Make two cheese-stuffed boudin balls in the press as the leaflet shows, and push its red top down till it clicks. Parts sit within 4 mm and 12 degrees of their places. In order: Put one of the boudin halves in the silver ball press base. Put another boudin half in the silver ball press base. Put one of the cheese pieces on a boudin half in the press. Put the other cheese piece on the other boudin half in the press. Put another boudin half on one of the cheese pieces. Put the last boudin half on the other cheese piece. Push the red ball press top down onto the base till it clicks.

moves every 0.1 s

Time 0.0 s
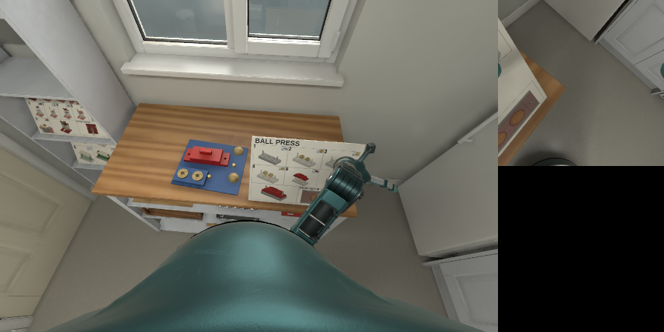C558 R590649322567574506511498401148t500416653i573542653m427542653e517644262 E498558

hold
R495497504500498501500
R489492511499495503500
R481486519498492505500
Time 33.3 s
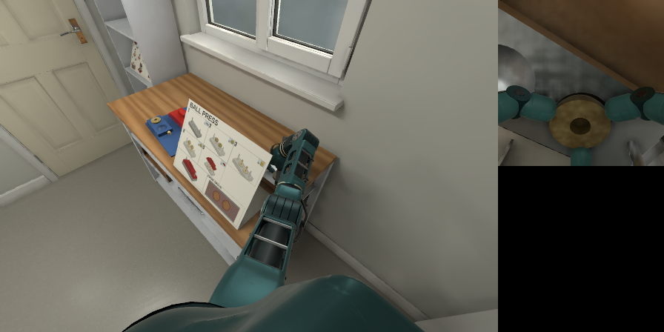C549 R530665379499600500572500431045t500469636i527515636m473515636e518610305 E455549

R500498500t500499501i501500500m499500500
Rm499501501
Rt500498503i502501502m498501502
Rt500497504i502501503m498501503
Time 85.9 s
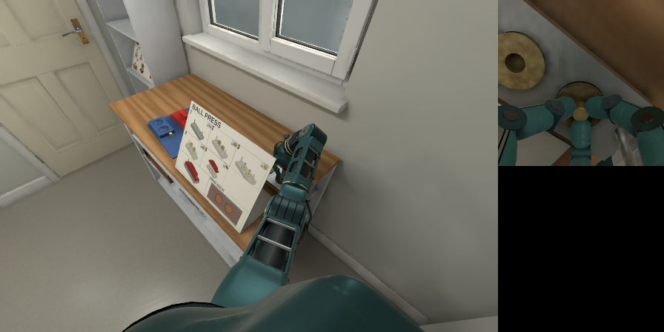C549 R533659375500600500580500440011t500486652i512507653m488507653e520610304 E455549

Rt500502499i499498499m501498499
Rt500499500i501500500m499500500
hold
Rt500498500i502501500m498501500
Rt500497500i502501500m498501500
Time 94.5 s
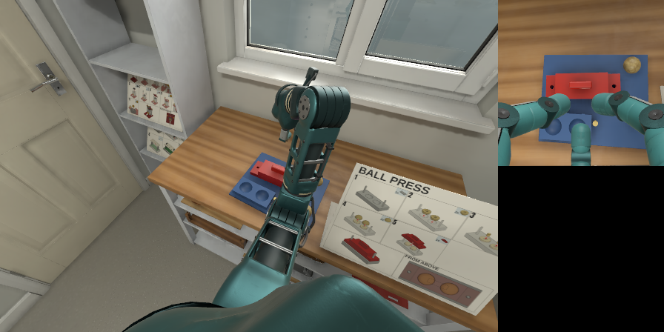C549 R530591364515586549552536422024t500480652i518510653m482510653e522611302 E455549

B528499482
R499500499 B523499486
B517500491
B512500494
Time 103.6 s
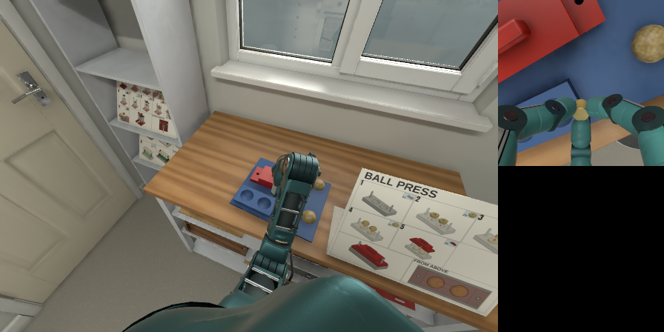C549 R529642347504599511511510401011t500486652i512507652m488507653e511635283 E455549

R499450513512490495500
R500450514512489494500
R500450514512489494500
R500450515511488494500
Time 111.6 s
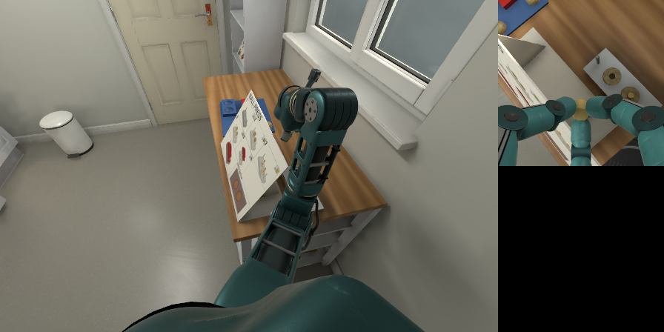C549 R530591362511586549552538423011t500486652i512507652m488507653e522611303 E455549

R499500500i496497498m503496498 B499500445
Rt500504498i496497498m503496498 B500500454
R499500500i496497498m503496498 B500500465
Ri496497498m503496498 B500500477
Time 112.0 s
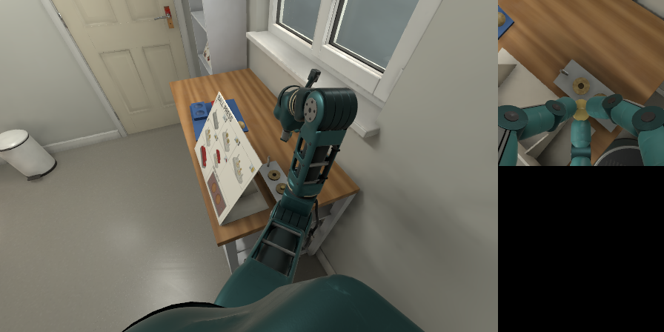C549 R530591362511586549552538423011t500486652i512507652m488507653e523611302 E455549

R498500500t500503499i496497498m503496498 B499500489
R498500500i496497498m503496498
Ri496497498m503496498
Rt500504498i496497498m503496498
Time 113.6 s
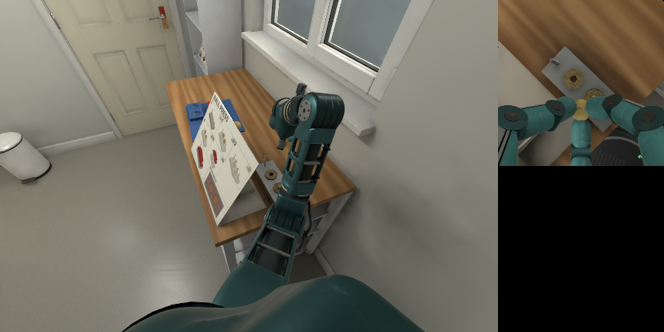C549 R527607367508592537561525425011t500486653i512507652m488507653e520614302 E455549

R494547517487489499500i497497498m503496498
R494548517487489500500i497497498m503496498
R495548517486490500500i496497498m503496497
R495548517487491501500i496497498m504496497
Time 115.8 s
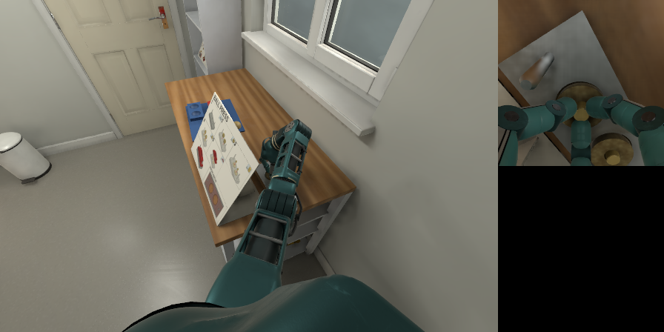C549 R523659380500600500580500440011t500486652i512507652m488507652e515608308 E455549

Rt500503499i497497499m503497499
Rt500501499i499499499m501498499
Rt500499500i500500499m499500500
Rt500499500i501501500
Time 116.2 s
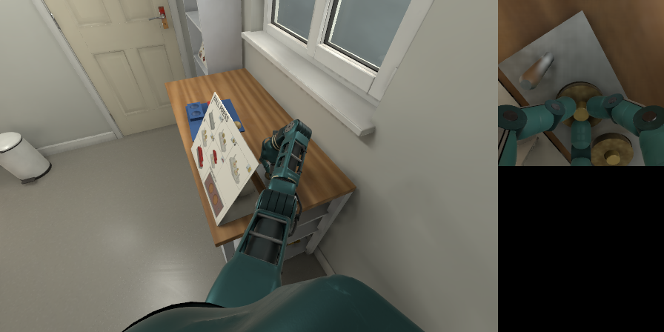C549 R523659380500600500580500440013t500485652i513508652m487507653e515608308 E455549

Rt500498500i502501500m498501500
Rt500498500i502501500m498501500
Rt500496500i503502500m496502500
Rt500496500i503502500
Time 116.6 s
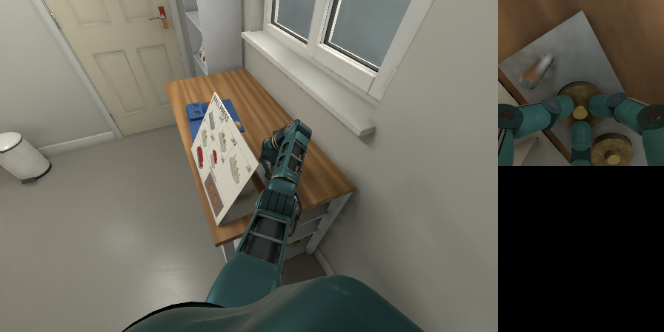C549 R523659380500600500580500440019t500482652i516509652m484509653e515608308 E455549

hold
hold
R500499500
R500492500501501500500
R501481500502502500500
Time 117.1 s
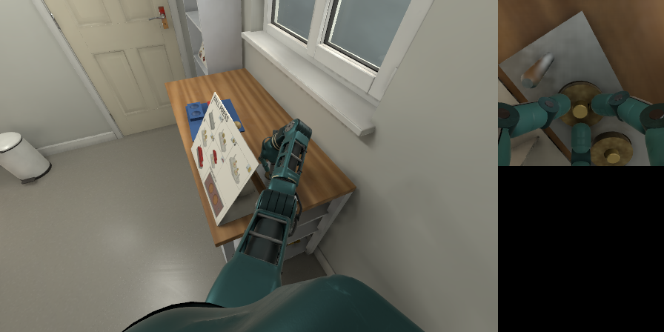C549 R523657380500600501579500439023t500480652i517510652m483510653e515608307 E455549

R503469497505504499500
R506458493508508498500t500499500i501501500m499501500
R511453489510511498500t500493500i506503500m494503500
R514452487512512499500t500488500i510506500m489506500
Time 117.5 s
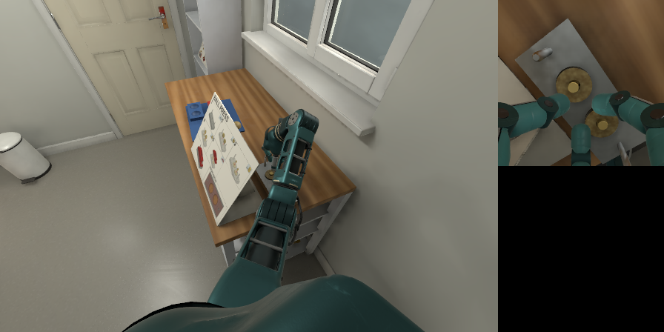C549 R526641378503599512572506431026t500478652i519511652m482511653e516614304 E455549

R516453486512513499500t500484500i514508500m486508500
R518454485511513499500t500489500
R519454485511514499500
R521454485511514499500
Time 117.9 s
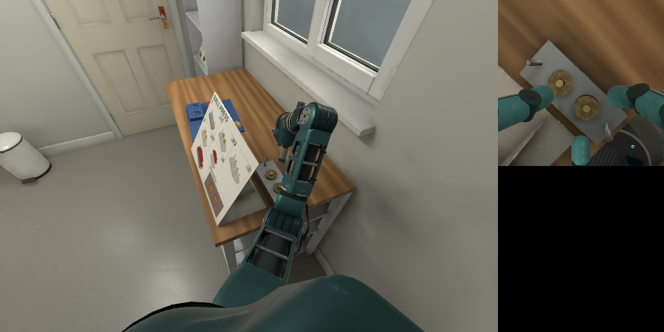C549 R532622373507596527560517422055t500464653i531518652m469518653e520616300 E455549

R522455484510514499500
R522456484510514499500
R522457485510514500500
R522459485510514500500
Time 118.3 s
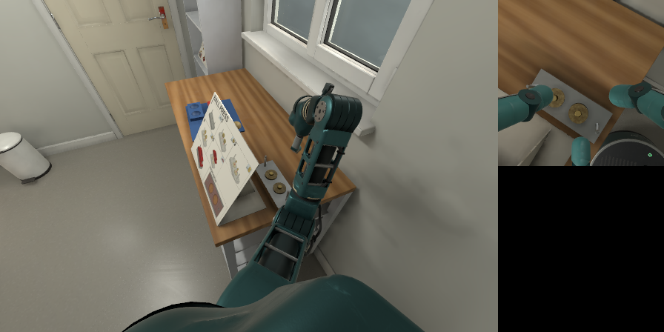C549 R543600366517589541540532414058t500463653i532519652m468519653e526613300 E455549

R519466487508512500500
R513476491506508500500
R507487496503504500500
R502495499
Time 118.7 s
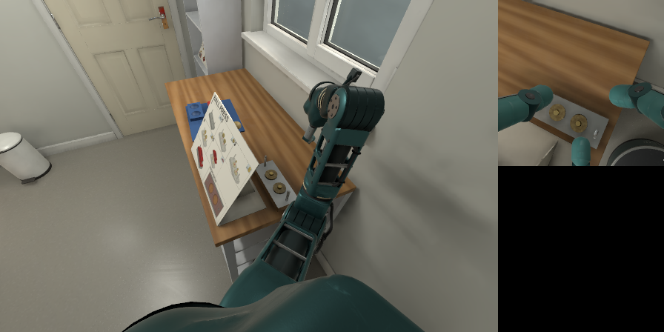C549 R550589362522585547529541413058t500463653i532519652m468519653e530609300 E455549

hold
R500500500
hold
B500500504
B500500513
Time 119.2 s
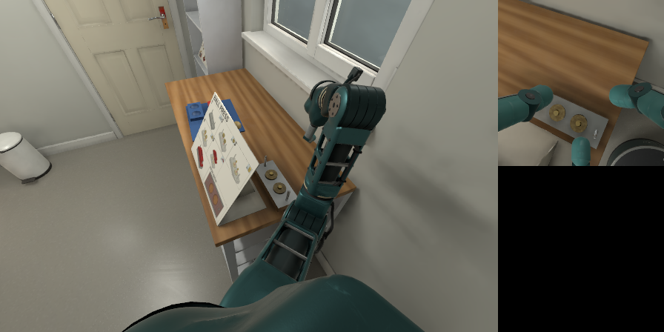C549 R550589362522585547528541413058t500463653i532519652m468519653e530609300 E455549

B500500525
R498500500 B500500536
B500500546
B500500555
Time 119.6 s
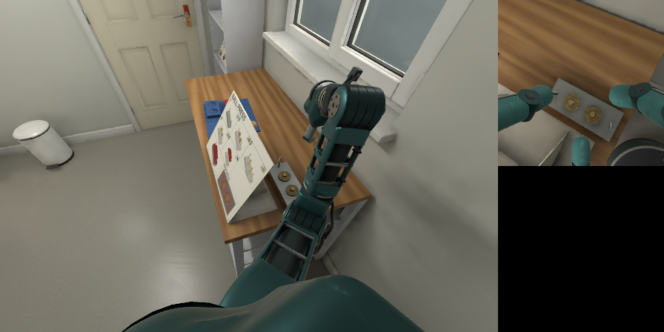C549 R550589362522585547529541413058t500463653i532519652m468519653e530609300 E455549

R499500500 B500500563
B500500569
B500500573
R499500500 B500500576
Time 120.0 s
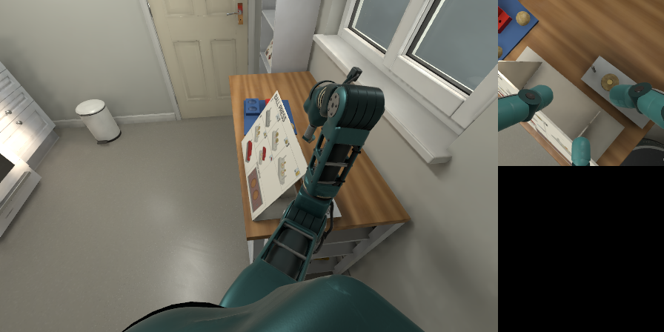C549 R549589362522585547529540413058t500463653i532519652m468519653e530609300 E455549

B500500578
B500500577
B500500574
B500500570
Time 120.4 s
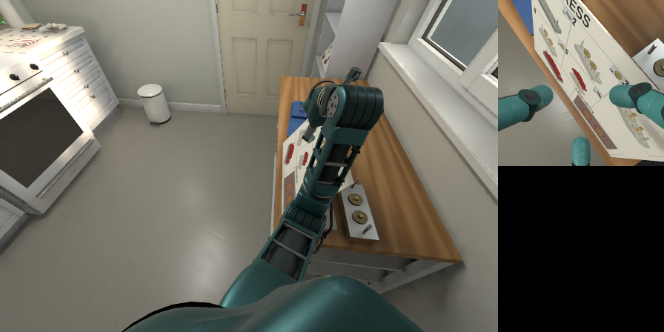C549 R549589362522585547529540413058t500463653i532519652m468519653e530609300 E455549

B500500564
B500500556
B500500547
R501500500 B500500537
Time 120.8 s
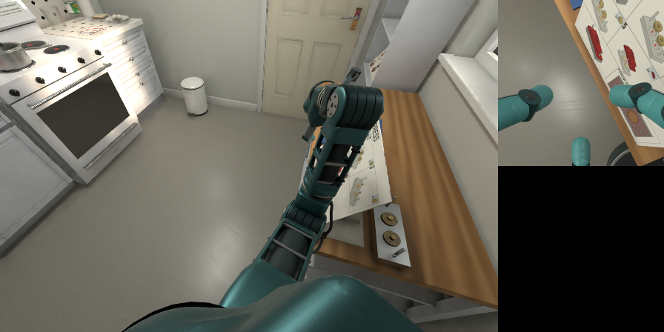C549 R549589362522585547529540413058t500463653i532519652m468519653e529609301 E455549

B501500527
B501500515
R502500499
R502499499 B502500498
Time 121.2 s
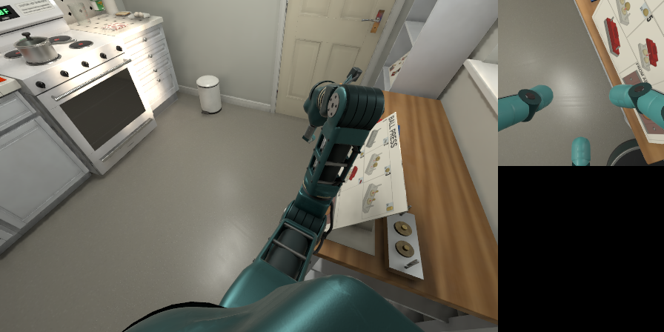C549 R550589362523585547529540413058t500463653i532519652m468519653e530609300 E455549

B506500494
B510500491
B514500488
B518500485
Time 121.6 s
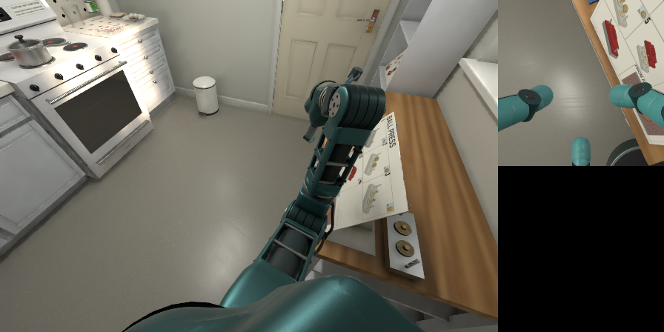C549 R550588362522585547529541413058t500463653i532519652m468519653e530609301 E455549

B522499483
B525499480
B529499479
B532499476
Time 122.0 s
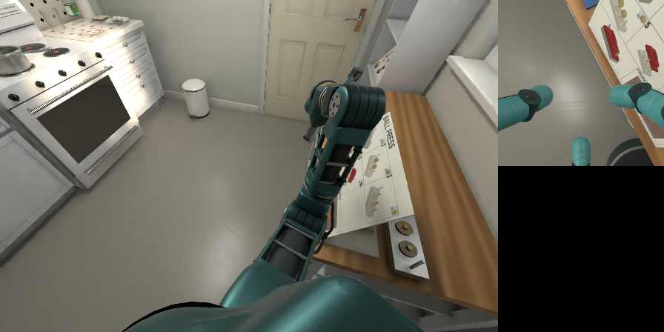C549 R550588362522585547529541413058t500463653i532519652m468519653e530609300 E455549

R499501501500501500500 B536499473
B539499470
B542499467
R500500500 B545498464
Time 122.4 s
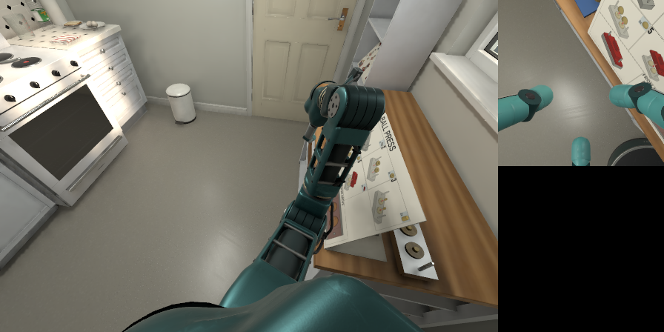C549 R550589362523585547528541413058t500463653i532519652m468519653e529609302 E455549

B548498461
B551498460
R500500501 B553498459
B556498456
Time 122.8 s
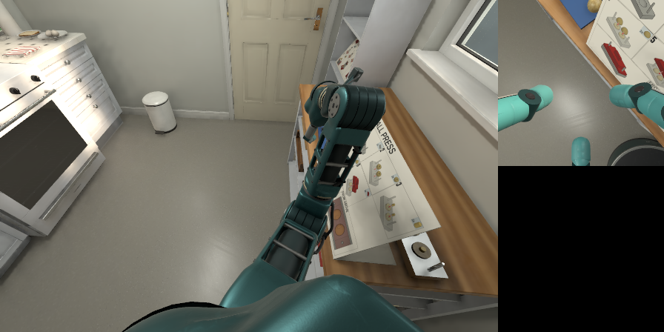C549 R550589361523585547528541413058t500463653i532519652m468519653e530609300 E455549

B558497454
B561497451
B563497451
B565497449
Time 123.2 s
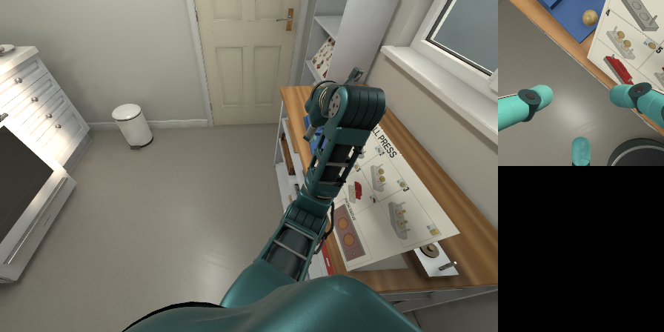C549 R550589361523585547528541413058t500463653i532519652m468519653e530609300 E455549

B567496447
B569496446
B570496446
B571496445
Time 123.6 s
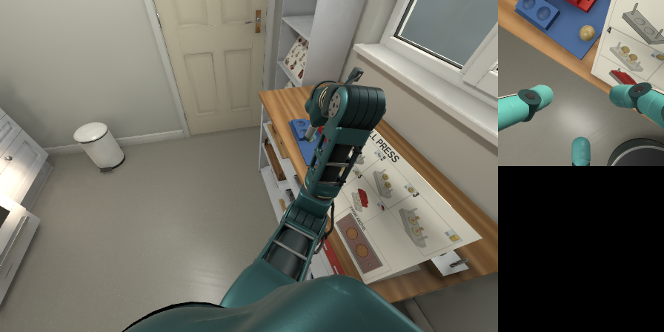C549 R550589361523585547528541413058t500463653i532519652m468519653e530609300 E455549

B572496443
B573496443
B574496442
B574496442
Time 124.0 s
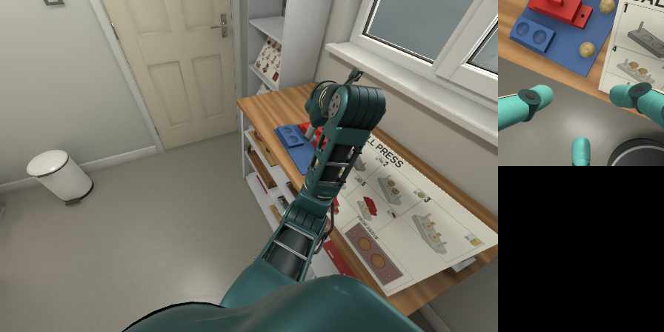C549 R550588361523585547528541413058t500463653i532519652m468519653e529609303 E455549

B575495440
B575495441
B575495442
B574496443
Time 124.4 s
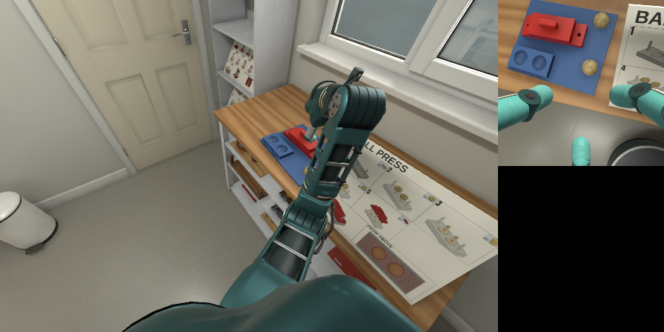C549 R550589361523585547528541413058t500463653i532519652m468519653e530609300 E455549

B574496443
B574496443
B573495442
B572496444
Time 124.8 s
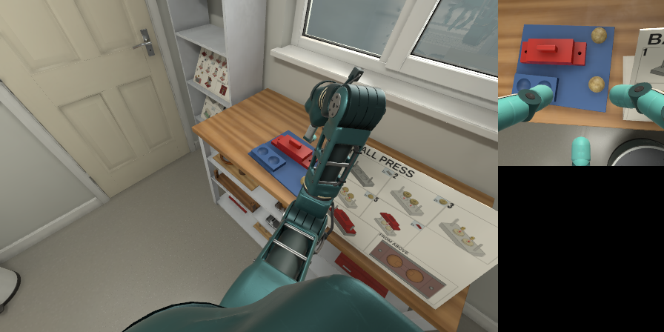C549 R550588361523585547528541413058t500463653i532519652m468519653e530609300 E455549

B570496447
B569496447
B568496448
B566496451
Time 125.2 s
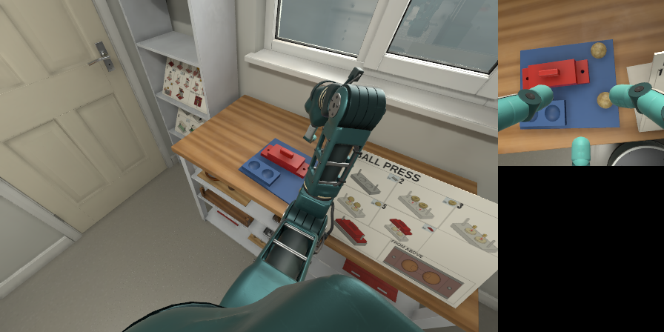C549 R550589361523585547528541413058t500463653i532519652m468519653e530609300 E455549

B564497452
B563497454
B560497455
B558497457
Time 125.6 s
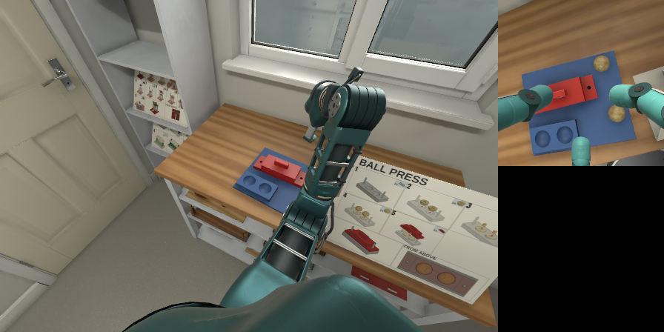C549 R550589361523585547528541413058t500463653i532519652m468519653e530609302 E455549

B555498460
B552498462
B550498463
B547498465
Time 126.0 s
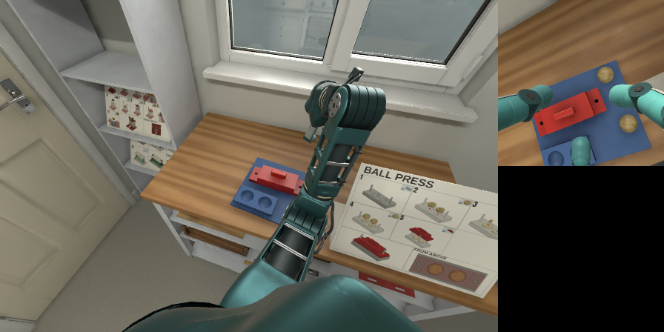C549 R550589361523585547528541413058t500463653i532519652m468519653e530609302 E455549

B544499468
B541499471
B538499473
B534499475
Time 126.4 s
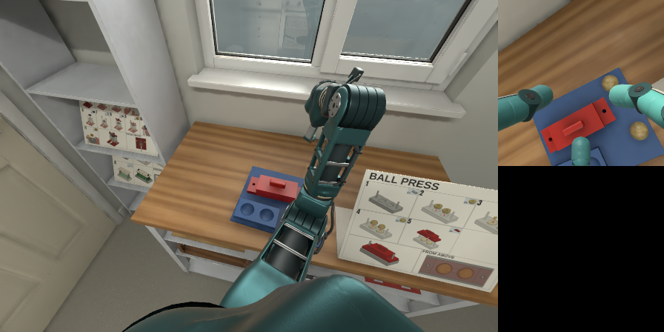C549 R550589361523585547528541413058t500463653i532519652m468519653e530609300 E455549

R500500500 B530499478
B527500481
B524500484
R499500500 B521500486
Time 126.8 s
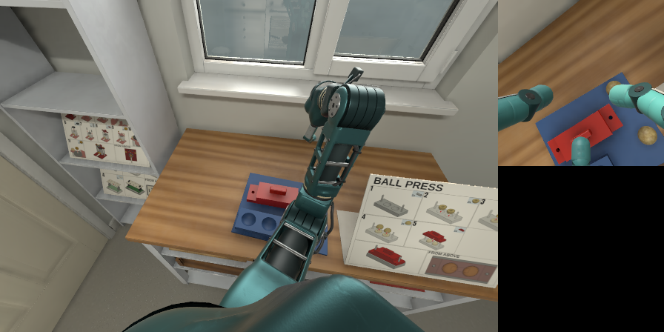C549 R550589362523585547528541413058t500463653i532519652m468519653e530609301 E455549

B517500487
B513500490
B509500492
B505500494
